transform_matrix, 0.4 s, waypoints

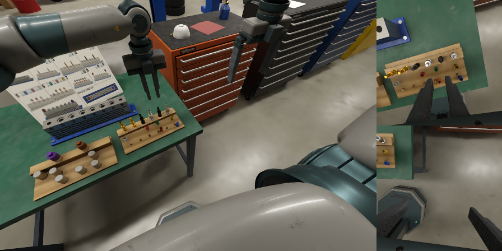R 454 -397 287, 0 0 -100, 0 -100 0, 128. L 589 -70 191, -1 1 -100, 0 -100 -1, 26. Base. Camera 123 -31 582, 55 -23 -80, -39 -92 0
right matrix: 1.000 0.000 -0.002 0.454 0.000 -1.000 0.001 -0.397 -0.002 -0.001 -1.000 0.287; gripper: 0.128
left matrix: 1.000 0.003 -0.010 0.589 0.003 -1.000 0.009 -0.070 -0.010 -0.009 -1.000 0.191; gripper: 0.026
base: 0.000 0.000 0.000

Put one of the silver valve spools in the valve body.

right matrix: 1.000 0.000 -0.002 0.454 0.000 -1.000 0.002 -0.397 -0.002 -0.002 -1.000 0.287
left matrix: 1.000 0.002 -0.004 0.626 0.002 -1.000 -0.002 -0.123 -0.004 0.002 -1.000 0.120
